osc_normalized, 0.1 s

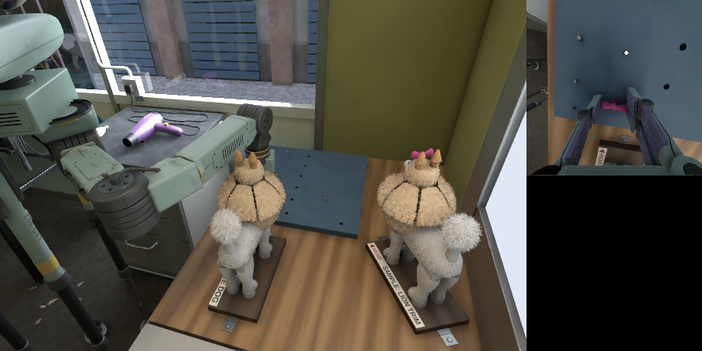R 670 -16 39, 0 0 -100, 98 -17 0, 39. Base. Camera 664 -747 631, 2 82 -57, 100 -7 -7

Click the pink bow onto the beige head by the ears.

[0.001, -0.012, 0.069, 0.000, 0.000, 0.000, 0.40, 0.000, 0.000, 0.000]
